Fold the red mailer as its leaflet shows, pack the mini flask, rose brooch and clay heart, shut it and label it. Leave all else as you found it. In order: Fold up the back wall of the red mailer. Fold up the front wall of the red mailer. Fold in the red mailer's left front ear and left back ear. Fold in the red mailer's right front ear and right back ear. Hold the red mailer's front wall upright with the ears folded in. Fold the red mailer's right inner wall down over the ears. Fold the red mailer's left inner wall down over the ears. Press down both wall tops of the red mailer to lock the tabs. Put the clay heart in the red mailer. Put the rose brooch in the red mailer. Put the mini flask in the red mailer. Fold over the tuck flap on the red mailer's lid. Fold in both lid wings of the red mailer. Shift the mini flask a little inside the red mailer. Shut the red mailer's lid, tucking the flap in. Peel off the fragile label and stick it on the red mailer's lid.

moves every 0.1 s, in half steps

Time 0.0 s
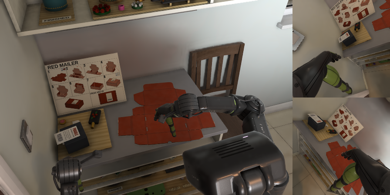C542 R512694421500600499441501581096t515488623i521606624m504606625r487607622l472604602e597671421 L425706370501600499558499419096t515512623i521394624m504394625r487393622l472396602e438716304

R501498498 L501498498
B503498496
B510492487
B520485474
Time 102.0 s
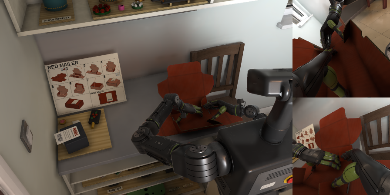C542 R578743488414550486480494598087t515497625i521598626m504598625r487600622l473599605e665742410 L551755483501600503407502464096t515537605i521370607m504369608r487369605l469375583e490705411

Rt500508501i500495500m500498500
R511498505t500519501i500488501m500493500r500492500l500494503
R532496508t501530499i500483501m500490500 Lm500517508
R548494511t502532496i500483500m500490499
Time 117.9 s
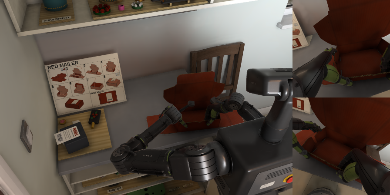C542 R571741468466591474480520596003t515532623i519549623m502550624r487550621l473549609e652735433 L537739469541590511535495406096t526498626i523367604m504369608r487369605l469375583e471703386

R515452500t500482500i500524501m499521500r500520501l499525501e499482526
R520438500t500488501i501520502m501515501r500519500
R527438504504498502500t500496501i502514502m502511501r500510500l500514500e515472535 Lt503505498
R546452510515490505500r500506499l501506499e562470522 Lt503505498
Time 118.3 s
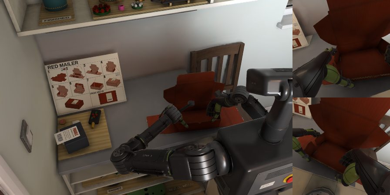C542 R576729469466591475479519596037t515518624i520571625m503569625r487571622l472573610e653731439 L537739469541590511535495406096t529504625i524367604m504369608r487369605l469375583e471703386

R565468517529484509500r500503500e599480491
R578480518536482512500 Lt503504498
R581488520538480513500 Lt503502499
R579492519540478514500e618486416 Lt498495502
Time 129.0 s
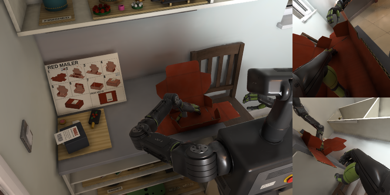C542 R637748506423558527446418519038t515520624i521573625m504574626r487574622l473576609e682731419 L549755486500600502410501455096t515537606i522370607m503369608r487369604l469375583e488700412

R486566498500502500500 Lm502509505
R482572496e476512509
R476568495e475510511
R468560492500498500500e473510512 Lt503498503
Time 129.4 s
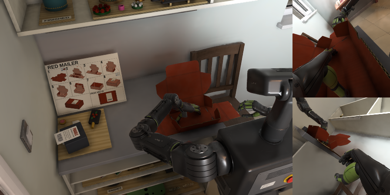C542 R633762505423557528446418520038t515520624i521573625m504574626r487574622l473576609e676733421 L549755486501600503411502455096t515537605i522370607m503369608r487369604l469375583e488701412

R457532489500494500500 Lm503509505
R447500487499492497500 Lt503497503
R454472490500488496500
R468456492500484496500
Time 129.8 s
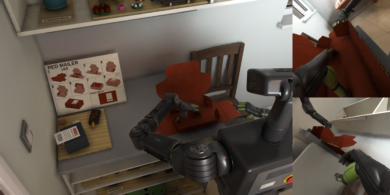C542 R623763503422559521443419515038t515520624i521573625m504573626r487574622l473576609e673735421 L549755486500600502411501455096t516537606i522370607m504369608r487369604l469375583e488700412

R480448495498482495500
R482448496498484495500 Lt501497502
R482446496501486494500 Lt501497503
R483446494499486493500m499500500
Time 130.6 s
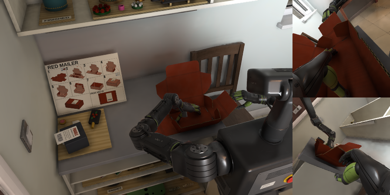C542 R614741500424565504436424503037t515520624i521573625m503572625r487574622l473576609e677730428 L549755486500600502411501455096t515537606i522370607m504370608r487369604l469375583e488700412

R465458490498492499500e500490513 L498518490
R463460490498492499500
R461464489502492496500
R457466489503492495500m501502501
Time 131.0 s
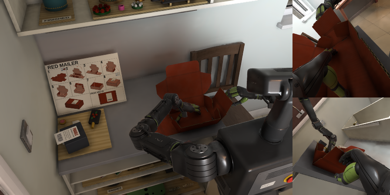C542 R607734498425566500434425500038t515520624i521573625m504573624r487574622l473576609e676728431 L549755486500600502411502455096t515537606i522370607m504370608r487369604l469375583e488700412

R452470489502490492500
R450474488501488489500
R451480486500490487500 Lm501509506
R449486486501492483500
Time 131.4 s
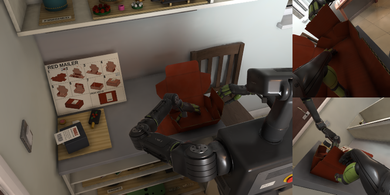C542 R595729496432573494427432494038t515520624i521573625m504574625r487574622l473576609e673726436 L549755486501600502411502455096t515537606i522370607m504369608r487369604l469375583e488700412

R449494486502496481500 Lt501496503
R451500486501498483500
R456506486503500484500i499501500m499499500
R461508489502500486500i499502500
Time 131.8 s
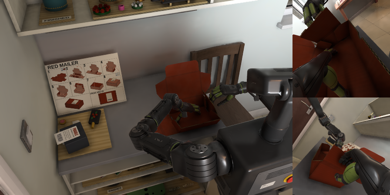C542 R586729493442581494419442491038t515520624i521572625m504574625r487574622l473576609e670724440 L549755486501600502411502455096t515536606i522370607m504369608r487369604l469375583e488700412

R476506491502500492500
R491502496502500496500 Lt501497503
Ri500504501 Lm502510505
R498500499
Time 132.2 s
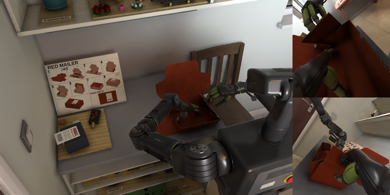C542 R584730492444583494418444491037t515520624i520571625m504573625r487574622l473576609e669724441 L549755486501600502411502455096t515537606i522370607m504369608r487369604l469375583e488700412

R500500500i501505501
R521498503499502506500
R551494508499506513500
R571494513498508514500
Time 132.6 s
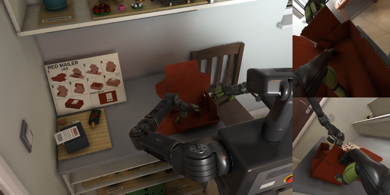C542 R589729493441580495420440493039t515520624i521575626m504573625r487574622l473576609e672724438 L549755486501600502411502455096t515537606i522370607m504369608r487369604l469375583e488700412

R581498515500510513500i500502500e545500470
R583502516500516509500i500501500
R581504515498520504500
R564480510499526493500i500498500
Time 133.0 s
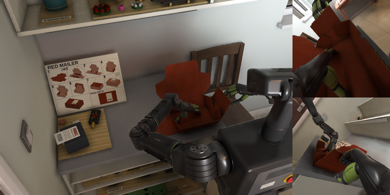C542 R609730497435576503424435505039t515520624i521576626m504573625r487574622l473576609e681724431 L549755486500600502411501455096t515537606i522370607m504370608r487369604l469375583e488700412

R541450501498534481500i500497500 Lt502497502
R522436495494538475500
R511436490489540475500
R493448481484538482500
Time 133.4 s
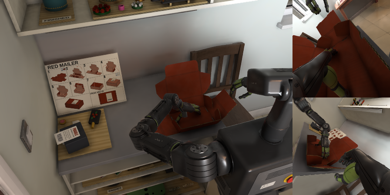C542 R614717497453587514419451531038t515520624i521573626m504573625r487574622l473576609e695715427 L549755486501600502411502455096t515537605i522370607m504370608r487369604l469375583e488700412

R473462472476538489500
R462474467472538494500
R459476466470538497500
R459478466470538497500
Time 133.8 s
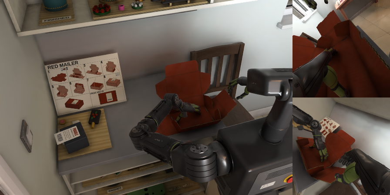C542 R607711490460591508430464562038t515520624i521573626m504573625r487574622l473576609e698708430 L549755486501600503411502455096t515537605i522370607m504370608r487369604l469375583e488700412

R456480467469538497500
R451490464469538497500
R445502461469538495500 Lm502510506
R440518459473534496500
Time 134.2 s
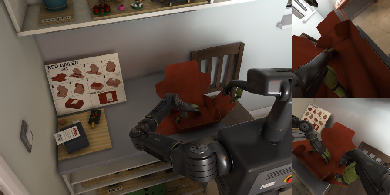C542 R595711481464593497450484585038t515520624i521573626m504573625r487574622l473576609e688710440 L549755486501600503411502455096t515537605i522370607m504370608r487369604l469375583e488700412

R436534457477530498500
R432544456478528496500
R432546457478526496500
R441548462486520498500
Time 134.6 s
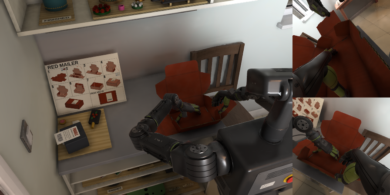C542 R581720472465593489468500595038t515520624i521573626m504573625r487574622l473576609e670718445 L549755486501600502411502455096t515537605i522370607m504369608r487369604l469375583e488700412

R454550466492514498500 Lt501497502
R467550472497508501500
R475550478
R485548484504500502500 Lt501498502
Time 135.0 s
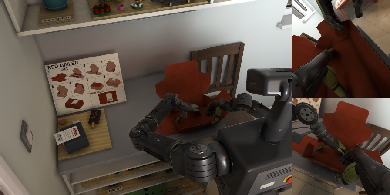C542 R573732466465593489473501596038t515520624i521573626m504573625r487574622l473576609e664726441 L549755486501600503411502455096t515536605i522370607m504369608r487369604l469375583e488700412

R492542494
R497538501504500502500
R499536502
R500524500
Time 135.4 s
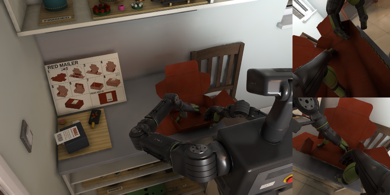C542 R573741466464593491473499596038t515520624i521573626m504573625r487574622l473576609e666729436 L549755486501600502411502455096t515537605i522370607m504369608r487369604l469375583e488700412

hold
Lm501511506
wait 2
Lt500498502
R502498501 Lt500498501
R501498503
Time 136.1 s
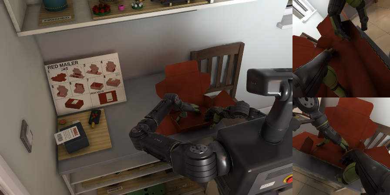C542 R573741466464593491473499596038t515520624i521573626m504573625r487574622l473576609e666729436 L549755486501600502411502455096t515537605i522370607m504369608r487369604l469375583e488700412

hold
hold
R497498505t500504500i500495500m500496500r500496500l500497500
R496496514496500498500t500505500i500494500m500495500r500495500l500495500 Lt501499502m502511506
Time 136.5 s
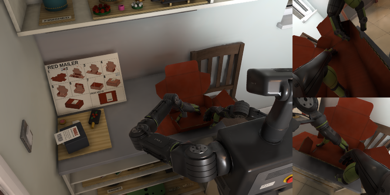C542 R573741467464593491473499596037t515521624i521572626m504573625r487573622l473575609e666729436 L549755486501600503411502455096t514537605i522370607m504369608r487369604l469375583e488701412

R496494518495500497500t500505500i500494500m500495500r500495500
R496494518495500497500t500505500i500494500m500495500r500495500l500495500 Lt501499501
R494496517492500498500t500504500i500494500m500495500r500495500l500495500
R494498517490500498500t500499500i500494500m500495500r500495500l500495500 Lt501499501
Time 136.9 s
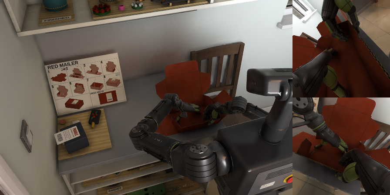C542 R572740471465593486473504596024t515526625i521564626m504566625r487566622l473569609e663728439 L549755486501600503411502455096t515537605i522370607m504370608r487369604l469375583e488700412

R497498512i500494500m500495500r500495500l500495500
Ri500494500m500495500r500495500l500495500
Ri500493500m500495500r500494500l500495500
R501500498498500499500i500493500m500495500r500494500l500495500
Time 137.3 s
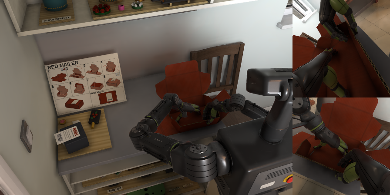C542 R571740472466593484473507596020t515523625i521557626m504560625r487560622l473562609e662727440 L549755486501600503411502455096t515537605i522370607m504370608r487369604l469375583e488700412

R500502500494500499500i500493500m500495500r500494500l500495500
R499504502488500497500t500501500m500495500r500494500l500495500
R499508502485500495500m500494500r500495500l500495500
R499506502486500496500t500507499i500496499m500499499r500493500l500491500
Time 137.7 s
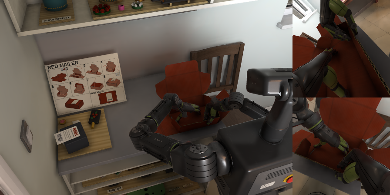C542 R571741472468592476473516595013t515523625i521549625m504554626r487553622l473556609e661726442 L549755486501600503411502455096t515537605i522370607m504370608r487369604l469375583e488700412

R499502502492500498500t501518496i499492497m501498498 Lt501499501
Rt503530491i498487494m501496497
Rt504534485i498484491m501493496r501494497
Rt503530486i497485492r502493496
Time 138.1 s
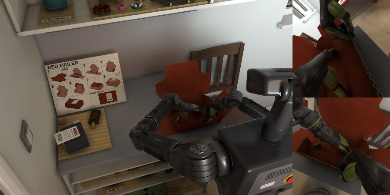C542 R571742472469591473473519594000t516533623i523545624m505549623r487549623l473549609e660726442 L549755486501600503411502455096t515537605i522370607m504370608r487369604l469375583e488700412

R501500498t503532486i495483491m500493498r502492496
Ri497481490
Rt504531486
L497506492
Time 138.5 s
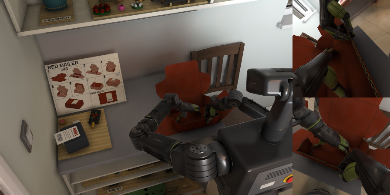C542 R571742473468591473473519594000t515533623i521545624m504548623r487549622l473549609e660726442 L549755486501600502411502455096t515537605i522370607m504370608r487369604l469375583e488700412

L497482492t501498501
L497458492
L498436495498496504500t499500500m500504501
L491420491501486498500m499493496
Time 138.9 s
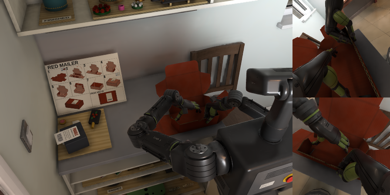C542 R571742473469591473473519594000t515533623i520545624m504547623r487548622l473549609e660726442 L549747485499600501411499454096t516535606i522370607m506380614r487369604l469375583e486697413

L479408484504474491500m499490495
L472404480506464487500t500501500e450464461
L471410482506458487500m499496498e453464459
L475436486500456485500e466476464
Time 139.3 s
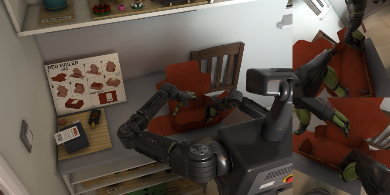C542 R571742472469591473473519594000t515533623i520545624m504547623r487548622l473549609e660726442 L543727482506600505426508433096t515536606i522370607m504370609r487369604l469375583e476689405

L480464495494454484500
L484486501488452483500
L486496502486452483500
L488500501485454484500
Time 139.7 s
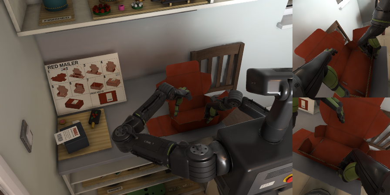C542 R571742472469591473473519594000t515533623i520545624m504547623r487548622l473549609e660726442 L540723481517599502455509411096t515536606i522370607m504370608r487369604l469375583e472688401

L488500503487454485500
L486502502487452485500
L487502500485452484500
L487502500485452484500
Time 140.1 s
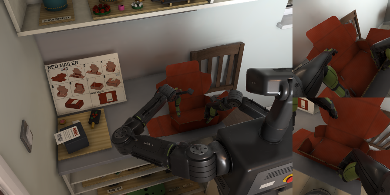C542 R571742472469591473473519594000t515533623i520545624m504547623r487548622l473549609e660726442 L537723482526596500486503401096t515536606i522370607m504370608r487369604l469375583e472690399

Rm501494496r502494497 L488502501487454485500
L488500501488454483500
L487500500486452483500
L487502500485454484500e504500506
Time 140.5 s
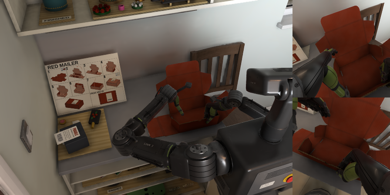C542 R571742472469591473473519594000t515533623i520545624m505547623r488548622l473549609e660726442 L534724483540592502527490404096t515536606i522370607m504370608r487369604l469375583e473691399

Rm500495497r501495497 L488502501487456485500e505498509
L493500501492466490500
hold
L501498498498498499500
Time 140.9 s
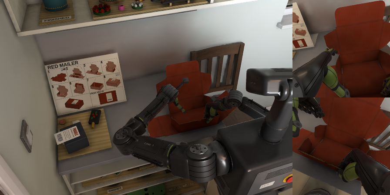C542 R571742472469591473473519594000t515533623i520545624m504547623r488548622l473549609e660726442 L532724483545589506548482414096t515536606i522370607m504370608r487369604l469375583e473691400

Rr500496498
hold
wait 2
L503498499
L504498500
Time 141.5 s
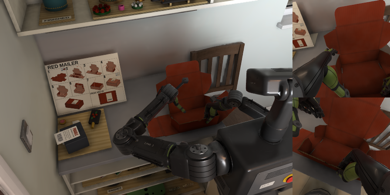C542 R571742472469591473473519594000t515533623i520545624m504547623r487548622l473549609e660726442 L532724483546589505547481414096t515536606i522370607m504370608r487369604l469375583e474691401

hold
hold
hold
R501504498 L504518502500502500500
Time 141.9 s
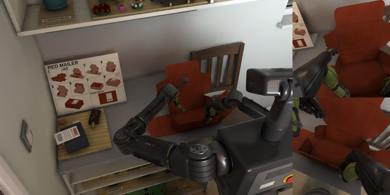C542 R571742472469591473473519594000t515533623i520545624m504547623r487548622l473549609e660726442 L533724483546589505547481414096t515536606i522370607m504370608r487369604l469375583e474691401

R503508499 L509540504
L509542500499502502500
L505534494
Rm501494496 L504526491
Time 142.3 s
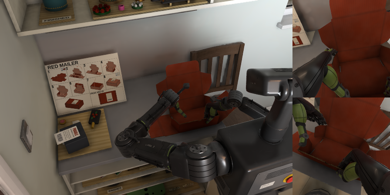C542 R571742473468591473473519594000t515533623i520545624m504547622r487548621l473549609e660726442 L534734483545589504546481413096t515537606i522370607m504370608r487369604l469375583e475695400

L504524491
L504516491
L503512488
L505506485i498500499
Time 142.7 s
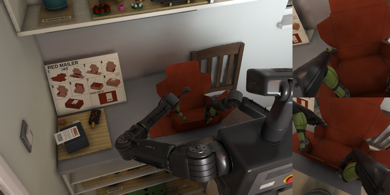C542 R571742473468591473473519594000t515533623i520545624m506546622r487548621l473549609e660726442 L535737481545589505546481413096t515537606i523370608m503369608r487369604l469375583e475697399

L507500481
L507498479
L507498479i498499499m501502501
L506498478i498499499m502503501
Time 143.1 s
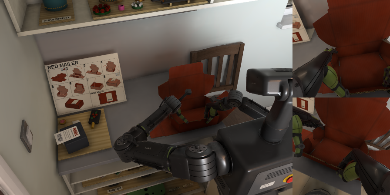C542 R571742473468591473473519594000t515533623i520545624m506546622r487548621l473549609e660726442 L536737477545589505546481413096t515537606i522371607m503367607r487369604l469375583e474698396

L505500480
L503500488i497498499m502504502
L503498495m502505502
hold
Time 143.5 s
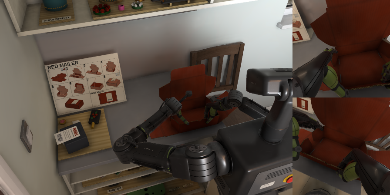C542 R571742473468591473473519594000t515533623i520545624m506546622r487548621l473549609e660726442 L536737474545589504546481413096t515537606i522371607m503367607r487369604l469375583e473698395

Lm503506503
hold
Lt500496504i498505505m502510507r500506505l502505506
L500498500t500488510i499512510m501514512r500512510l502510511
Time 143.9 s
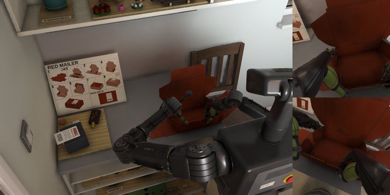C542 R571742473468591473473519594000t515533623i520545624m506546622r487548621l473549609e660726442 L536737475545589504546481413096t515536607i522372609m503369608r487370605l470376585e473698395

L497498501i499513510m501513510r500512510l502511511
L495498502t500490507i499507505m501513509r500508506l501505505
L495498502t500494504i498505503m501508505r500506504l501504503
L495498502497500497500t500498502m501503500
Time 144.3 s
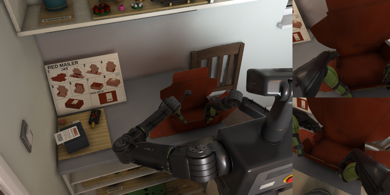C542 R571742473468591473473519594000t515533623i520545624m506546622r487548621l473549609e660726442 L535737475545589505546481413096t515522618i523385619m503381619r487383616l472386595e473698395

L495498502t500496501i498508503m501506501l500502502
L496498500498498499500t501483505i498514504m501510502
L497498501t501473507i498517505m501514505
L498498499498500499500t501479505i498510503m501511504
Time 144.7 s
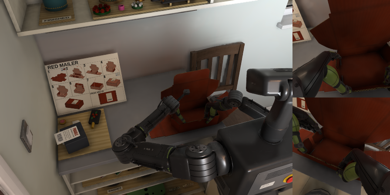C542 R571742473468591473473519594000t515533623i520545624m506546622r487547621l473549609e660726442 L534736476546589504546480414096t516509623i522401624m503390621r487385617l472387596e472697395

Lt499515494i499487496m501497501
L500500500t499517494i499480493m501493499
Lt499519492i499479491m501493498
Rm499495497r501497499 Lt500504498i498485493
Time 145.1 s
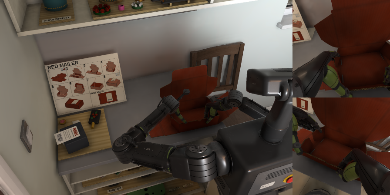C542 R571742473468591473473519594000t516533623i520545624m506546622r487547621l473549609e660726442 L534736475546589504546480414096t515523617i523387620m503381619r487385617l472387596e472697395

Lt500498501i498490495m502502501
Li497493496m503505502
Li497496497m503507503
Li496497498m504508504
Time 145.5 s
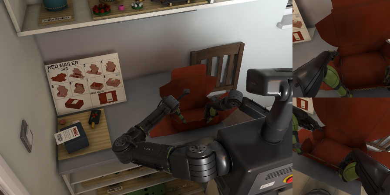C542 R571742473468591473473519594000t516533623i520545624m506547622r488547622l473549609e660726442 L534736476545589504546480414096t515522618i523382617m502378618r487385617l472387596e472697395

L500502496i496497498m504510504
L501504494496502498500i495498499m504511504
L502506492i495498499m504512504
R501508498 L502506492496502498500i495498499m504513504
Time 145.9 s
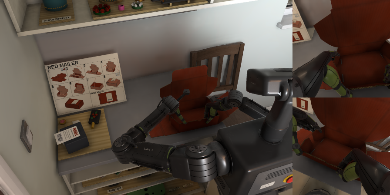C542 R571742473468591473473519594000t516533623i520545624m506547622r488547622l473549609e660726442 L534736475545589503545480413096t515521618i523384619m503380619r487385617l472387596e472697394

Li494498498m504513504
Li494498498m504514504
Li494497497m505514503
Lm505515504
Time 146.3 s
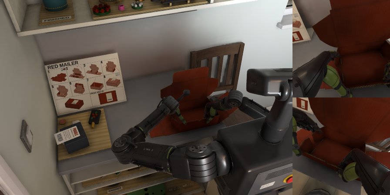C542 R571742473468591473473519594000t516533623i520545624m506547622r488547622l473549609e660726442 L534736474545589502545479413096t515521618i522388620m503382620r487385617l472387596e472697394

Li494495496m505515503
L499504497t500497501i497497499m503507502r500504502l500504503
L498504499501500498500t500489503i498502501m502508502
L497504501t500478505i498508503m501511503r500506503l500505504
L497504501500500500500t500470505i498514504m501513503e496494498
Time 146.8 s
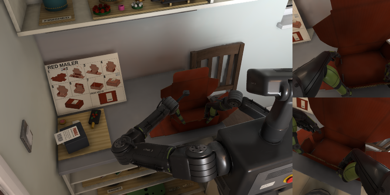C542 R571742473468591473473519594000t516533623i520545624m506547622r488547622l473549609e660726442 L533737475546589503544480413096t516512621i523392622m503384620r487389619l472391599e472697393

L499502502t500475504r500499500l500500499
Lt499476503i498510503m501510503r500498499
Lt498487503i499502502m501507503r500506502l500504503
Lt498495501i499496500m501503502
